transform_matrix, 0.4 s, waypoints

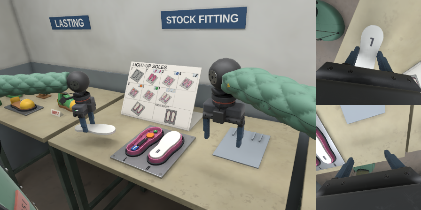R 690 -41 163, 0 0 -100, 32 -95 0, 90. L 451 493 86, 0 0 -100, 77 63 0, 52. Base. Camera 191 -419 574, 52 74 -42, 79 -60 -8
right matrix: 0.948 0.318 -0.001 0.690 0.318 -0.948 -0.004 -0.041 -0.002 0.003 -1.000 0.163; gripper: 0.090
left matrix: -0.633 0.774 -0.002 0.451 0.774 0.633 0.001 0.493 0.002 -0.001 -1.000 0.086; gripper: 0.052
base: 0.000 0.000 0.000

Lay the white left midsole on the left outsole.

right matrix: 0.948 0.318 0.001 0.689 0.318 -0.948 -0.002 -0.042 0.000 0.003 -1.000 0.163
left matrix: -0.943 0.332 0.001 0.514 0.332 0.943 0.000 0.409 -0.001 0.000 -1.000 0.086; gripper: 0.049
